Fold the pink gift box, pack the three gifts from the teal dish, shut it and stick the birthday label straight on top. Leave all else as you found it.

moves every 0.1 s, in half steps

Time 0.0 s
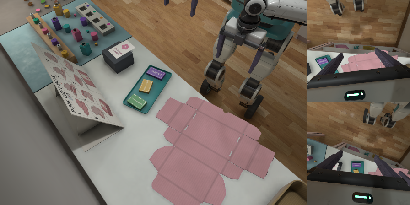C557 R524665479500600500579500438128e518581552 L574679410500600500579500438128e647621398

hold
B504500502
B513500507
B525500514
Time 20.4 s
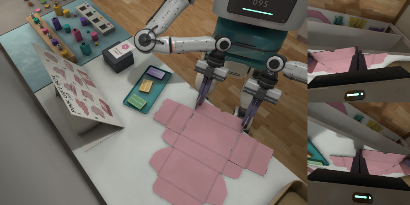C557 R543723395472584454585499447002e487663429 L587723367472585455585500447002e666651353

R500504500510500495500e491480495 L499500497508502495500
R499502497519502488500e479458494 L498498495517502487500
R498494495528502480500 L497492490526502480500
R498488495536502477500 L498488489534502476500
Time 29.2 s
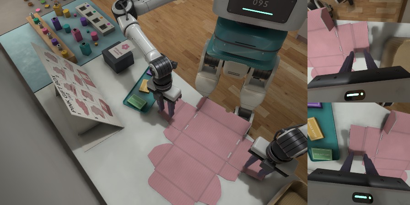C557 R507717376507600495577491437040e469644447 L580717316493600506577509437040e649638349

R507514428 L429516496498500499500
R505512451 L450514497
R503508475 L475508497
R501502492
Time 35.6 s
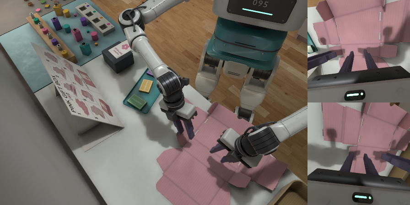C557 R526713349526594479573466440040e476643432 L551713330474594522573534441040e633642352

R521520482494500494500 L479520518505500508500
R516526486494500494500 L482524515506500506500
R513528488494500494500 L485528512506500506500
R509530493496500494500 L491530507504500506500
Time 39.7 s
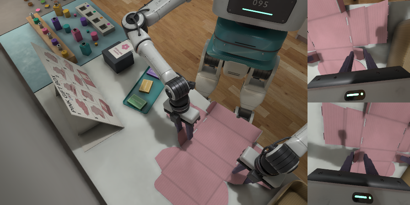C557 R524718353515598487573480435040e479643428 L570719312487598513573518435040e637642351

R519482483494500494500 L484476515506500506500
R519484483494500494500 L481478518506500506500
R519486483495500496500 L480482520506500506500
R521490482495500496500 L477484522506500506500
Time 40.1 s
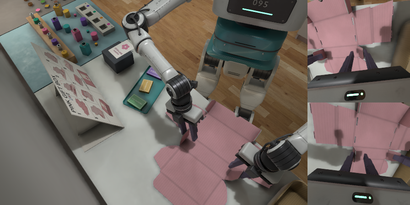C557 R528714349519597483572474436040e480643427 L566715316482597517572525436040e637641351

R522494480494500494500e505496493 L475490521506500506500
R522498480495500492500 L475494523506500506500
R520502480494500494500 L475502523508500507500
R522508480492500493500 L475508523507500509500
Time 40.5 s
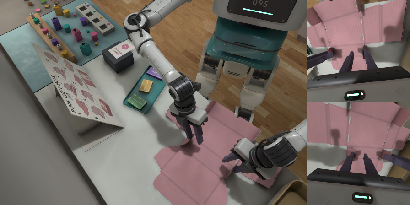C557 R533713345524595479571468437040e481643425 L561713321477595522571532437040e636641351

R519514482492500493500 L477514522507500509500
R517518483494500494500 L481518518508500507500
R516524486494500494500 L484526515506500506500
R512528490494500494500 L490530511506500506500
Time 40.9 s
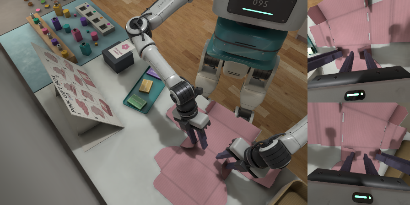C557 R537717341529592474569461439040e483647425 L556717325471592526569539439039e635645352

R507528492496500494500 L493528508504500506500
R504524495497500497500 L494524504
R501514498 L497514501502500501500
L500506500
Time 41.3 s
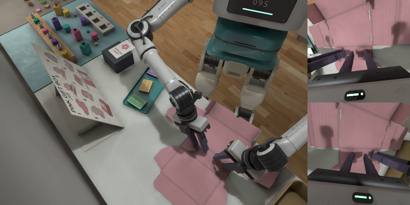C557 R539722340531591472568458440040e483650425 L555722326469591529568542440039e634648353

R500502500
hold
R500500500 L503500499
R497488503505500504500 L503488497495500496500
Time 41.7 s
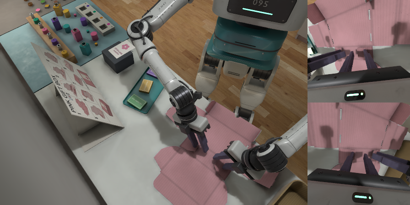C557 R539722340531591472568458440040e483650425 L555722326469591529568543440039e634648353

R494476506509500510500 L506476494491500490500
R486472514515500516500 L516472485485500484500
R477476523522500523500 L526476475478500477500
R466486530523500525500 L532486469477500475500
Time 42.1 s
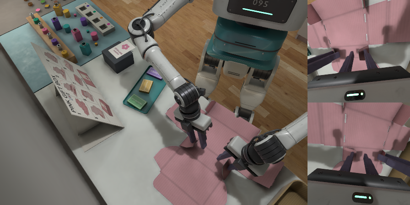C557 R535717343520596482572473436040e485644420 L559717323480596518572527436040e634642351

R463496531520500522500 L533496467480500478500
R468504529515500516500 L530502470485500484500
R477504523512500513500 L525504477490500488500
R487502512 L515502488494500494500
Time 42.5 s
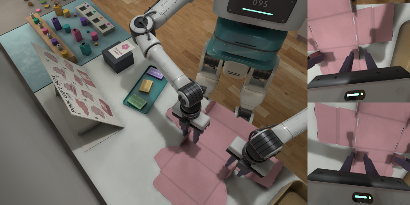C557 R528717349506600494574491434040e487640418 L565717317494600506574509434040e633639351

R495500502
hold
hold
hold
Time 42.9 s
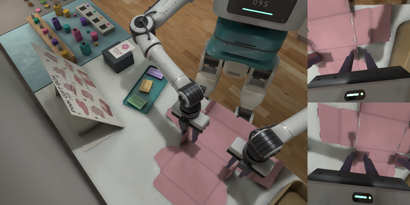C557 R528717350506600495574492434040e487640418 L566717316495600505575507434040e633639351

hold
R494506500503500503494 L492506499499500497494
R485514501504500506482 L484514496496500494482
R477522500506500506500 L481522495494502494500
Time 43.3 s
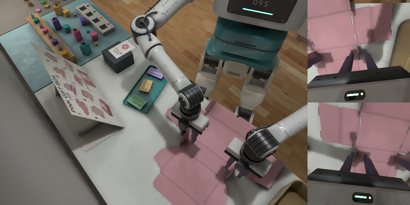C557 R526718350503600496574495433040e488640417 L564718316497600504575505434040e630639352

R475526499506502506474 L479526493494502494474
R482524498 L484526492
R489520496501500503500 L491522495496500499500
R497512497 L496512499498500499500
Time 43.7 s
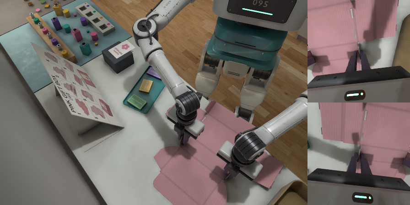C557 R522723349500600500574500433014e490642416 L561723314500600501574500433014e622642355

hold
hold
R500500500500500500486 L500500500500500500486
hold
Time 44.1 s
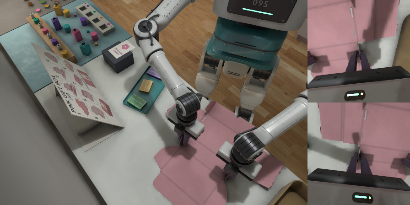C557 R522724349500600500574500433014e490642416 L561724314500600501574500433014e621642355

hold
R500500500
hold
hold
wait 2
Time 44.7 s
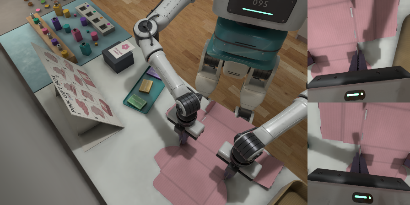C557 R522724349500600500574500433002e490642416 L561724314500600501574500433002e621642355

R499496502494500506500 L497496501494500506500
R496494505485500512500 L496492505484500514500
R497490509478498520500 L498490510478498520500
R494488511474498525500 L497488514473498527500
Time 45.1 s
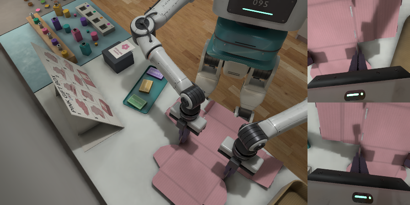C557 R521722350491599489574500433002e486641418 L560722315492599490575499433002e633640351

R493488512471498528500 L498488516473498528500e592486482
R492490516470498530500 L498488518470498530500e581486489
R494490517468498529500 L499488521468498529500e570498495
R494490517468498529500 L499490521468498529500
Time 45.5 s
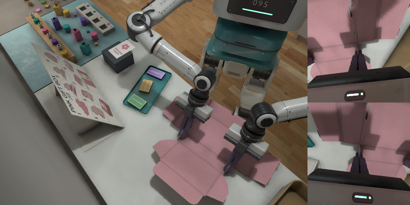C557 R520719353471590466576499435002e483639422 L560720319472590466576499435002e651638349

R494492517469498531500 L499490521468498531500
R496492518468498529500 L501492522468498529500
R496494516474498525500 L500492519474500525500
R497496509481500518516 L499494515481500518500
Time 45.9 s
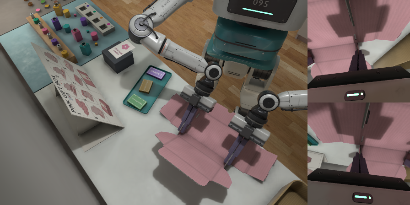C557 R520717357456572446577500436002e485642421 L560718324456573447577500436002e661645351

R499498504488500510500 L498496506488500510500
hold
L497500501
hold
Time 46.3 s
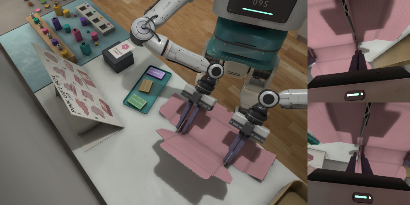C557 R520717358453567442577499436018e486644420 L560717325453568444577500436002e662647352

hold
R502494505514500490500
R507486511530500477500
R512478515540500466500
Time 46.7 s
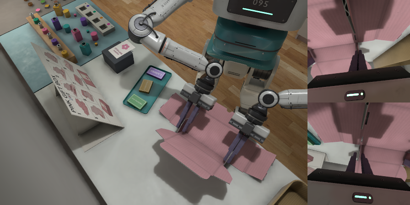C557 R520716359458576450577500436018e483640422 L560717325453568444577500436002e662648352

R515474518547500458500
R515470518547498451500
R511470517542498447500
R510474514536498453500
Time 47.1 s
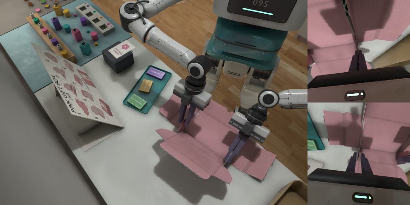C557 R523709362490598481577496436018e477633428 L560717325453568444577500436002e662648352

R509480512528496463482
R506488506516498480500
hold
R501500503500500500500
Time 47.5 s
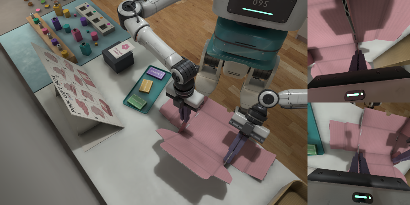C557 R524706364507600494577491436000e476633429 L560717325453568444577500436002e662648352

R499502502
hold
hold
hold
R500506500
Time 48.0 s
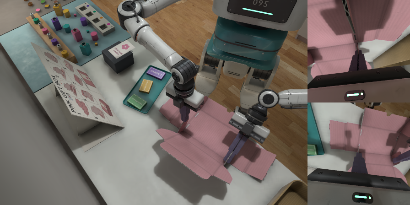C557 R524706364507600494577491437000e476633429 L560717325453568444577500436002e662648352

R500512500
R500514500
R500514500 L500500500499500502516
R500512500
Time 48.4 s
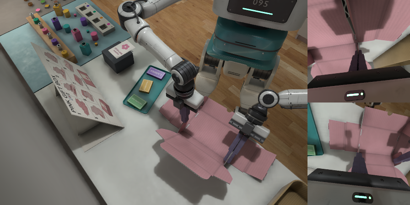C557 R524708364507600494577491437000e476634429 L560717325453568444577500436002e662648352

hold
hold
hold
hold
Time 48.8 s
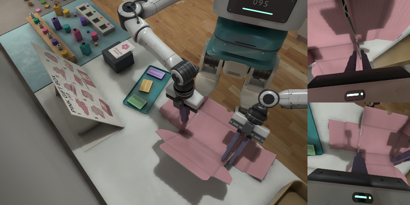C557 R524708364507600494577491437000e476634429 L560717325453568444577500436018e662648352

hold
hold
hold
L504494501513498488500
L510486508528498476500
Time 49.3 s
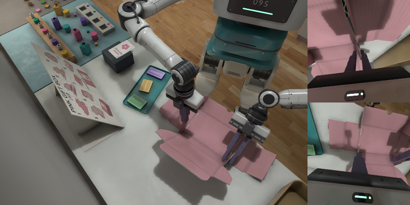C557 R524708364507600493577491437000e476634429 L561717325455571446577500437018e661646351

L513478511538500467500e472454488
L514476514546500461500e458462491
L514472516554502462500e445458493
L514466516558504464496e439466497
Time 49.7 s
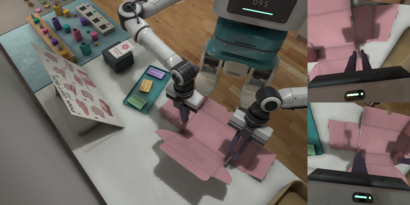C557 R524708363507600493577491437000e476634429 L564711327477594474577502437018e653636349

L520468526553504470500e447478500
L529474538542502477490e468486501
L542482549524502487500
L554494562508500496483
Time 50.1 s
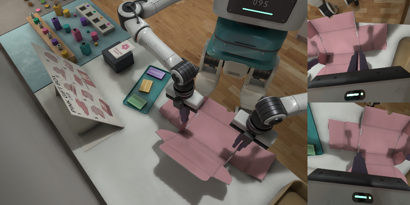C557 R524708363507600493577491437000e476634429 L570705335493600505577509436006e648632348

L562500569
L561502571501500498500
L552506561
L542508549
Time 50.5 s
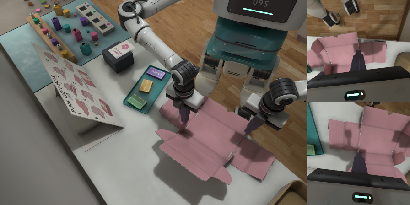C557 R524708363507600493577491437000e476634429 L582705351493600505577508436000e662632349

L526506528
L509504510
hold
hold
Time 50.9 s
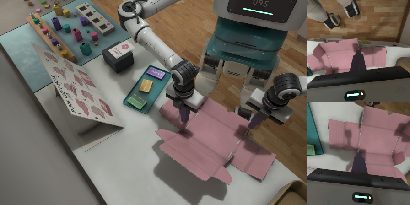C557 R524708364507600493577491437000e476634429 L586706354494600506577508436000e665633350

R501512504 L501506503
R502512507 L502510505
R503512510 L504514506
R503512510 L504516506
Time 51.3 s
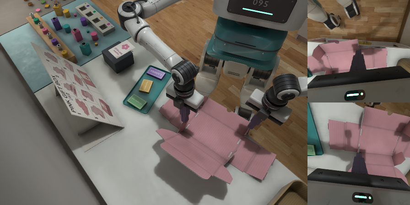C557 R524708364507600493577491437000e476634430 L586708355494600506577509436000e665633350

R506512513 L497510497
R510512514 L490506488
R512514515 L484506479500502500500
R513514517 L481508476
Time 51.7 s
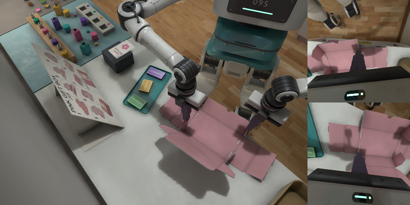C557 R526709366507600493577491437000e476634430 L585708354494600506576509436000e664634349

R513514517 L481512476
R513514517 L481514476
R513514517503502499500 L480516478
R513516517 L482520479
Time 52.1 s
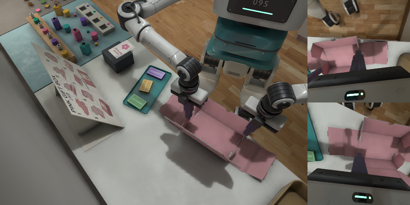C557 R529710370507600493576491436000e475635431 L580708348494600506576509436000e659634349

R513518517 L482522479
R512520519 L484524479
R511520517 L483526481
R509518512 L485528484
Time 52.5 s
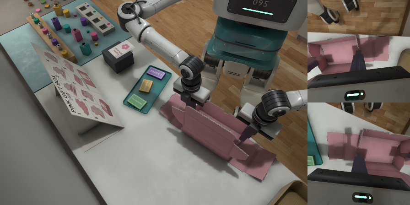C557 R531713373507600494576491436000e475636431 L576711344493600506576509436000e655636349

R504512506 L490528488
R501508503 L493526491
L498522495
hold
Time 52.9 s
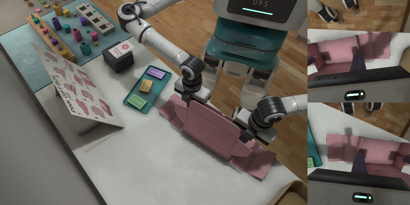C557 R532714374507600494576491436000e475637431 L574714341494600506576509436000e652637349

hold
L502510501500498500500
R499502502 L503512503500496500500
R497490509502498501500
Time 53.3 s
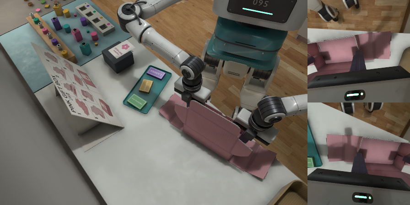C557 R532714374507600494576491436000e475637431 L574714341493600505577509437000e653637349

R491478520503496503500 L505514504503498499500
R466476535506496506500
R441484551509498510500
R431498562507500509500
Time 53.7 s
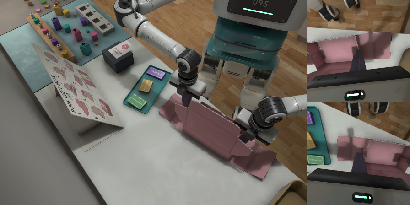C557 R524709382502600498578497438000e472634437 L574714341492600506578510438000e653638349

R430510564
R430518564
R435526562
R447532547502500501500
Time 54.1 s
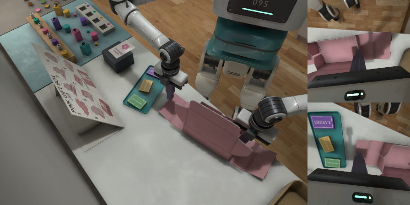C557 R509713396500600499578499437000e465634456 L574714341492600506578509438000e653638349

R462530533
R479518516
R494506504
hold
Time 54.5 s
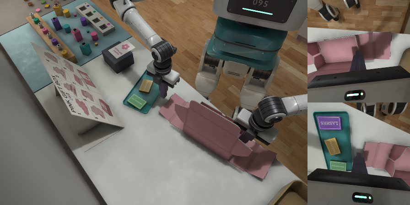C557 R504717400500600499578500437000e464635462 L574714341492600506578510438000e653638349

hold
R501516496
R504532495
R506536494e504510482
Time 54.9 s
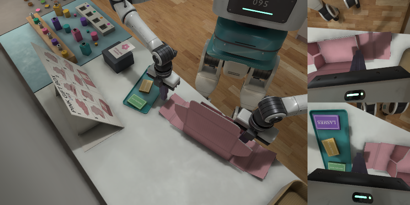C557 R504722400500600500578500437000e464636461 L574714341492600506578509438000e653638349

R507532492e504508482
R508514490498500499500e502502490
R512494490497500497500
R514476490496500494500
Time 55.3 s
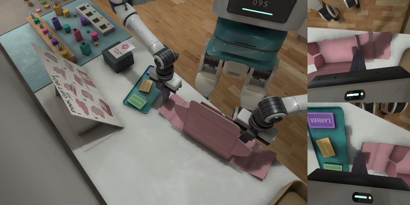C557 R506723398501600499578498437000e464637458 L574714341492600506578509438000e653638349

R513466488496500494500
R516460485495500496500 L505514504501500498500
R522458480494500498510
R525460479496500501509
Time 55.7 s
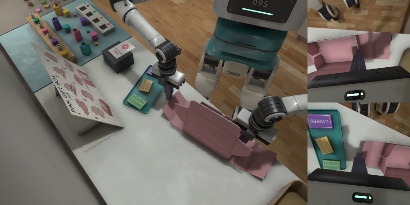C557 R510714394504600495578494438000e464634458 L574714341492600505578509438000e653638349

R525462477495500502531
R528466476493500502500
R531470473489500502540
R534474472484502503540
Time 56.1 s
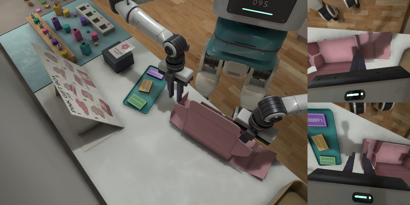C557 R517707389502599488578491438039e465632453 L574714341492600505578509438000e653638349

R537480469482502502540
R537494469478502501500
R537506469475504499500
R537514469475504499500
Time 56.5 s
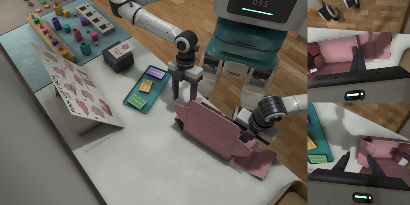C557 R525706383500595470576481438068e466634450 L574714341492600505578509438000e653638349

R536522471475502497500
R534526472476504496500
R533526474476504496495e508528490
R530524475483502500500
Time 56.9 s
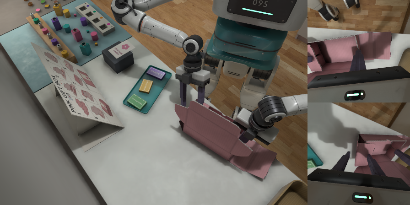C557 R533711377501588453574468441066e468640447 L574714341493600505578509438000e653638349

R526520480494502506479
R518524485506502519500
R512526490514502531488
R504524495518502532500
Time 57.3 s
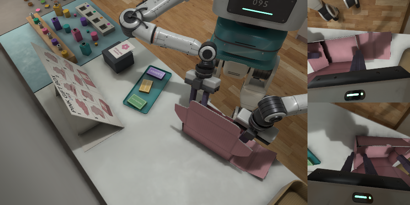C557 R537715374485589457577483438036e476644433 L574714341492600505578509438000e653638349

R497522501519500524500
R495514502512500513500
hold
hold
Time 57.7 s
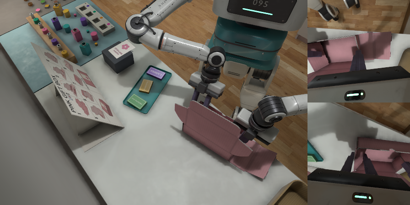C557 R536718374478590463578494437036e482644425 L574714341492600505578509438000e653638349

R498510499503500503500
R500520500505500504497
R501526498505500504500
R501526498504500506484
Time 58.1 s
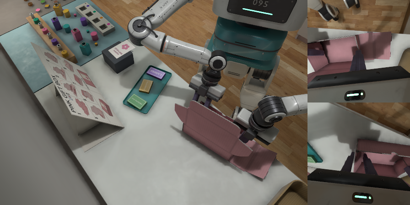C557 R536722374475591466578498437031e484646423 L574714341493600505578509438000e653638349

R497518501
R497514503500498500490
R494512504501500498490 L503514503
R494508504501500498491
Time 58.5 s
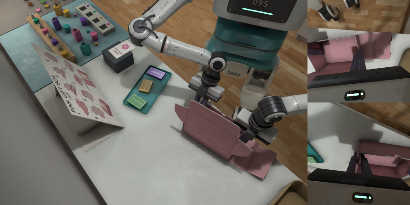C557 R535723375473590467578500437013e484646423 L574714341492600505578509438000e653638349

R495508502501500498492
R497506501500500500494
R500506500502500501495
R500504500502500501495
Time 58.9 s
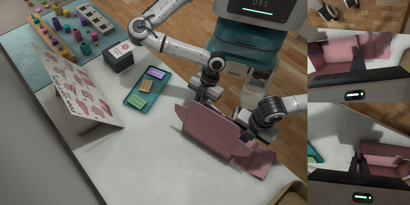C557 R534723376473590466578500438009e483646423 L574714341493600505578509438000e653638349

R500504500501500498495
hold
hold
hold
